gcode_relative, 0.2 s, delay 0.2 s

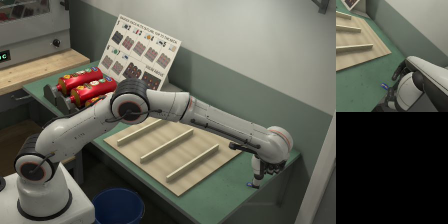R 679 -341 36, 1 1 -100, 84 54 2, 13, tips 24 42 155, 24 91 157, 9 61 106, -14 57 94, -30 56 84. Base. Camera -223 -925 949, 53 65 -55, 80 -60 7

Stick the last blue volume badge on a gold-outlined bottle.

G91 G1 X0.2 Y1.0 Z0.4 A0.0 B0.0 C0.0 S12.7
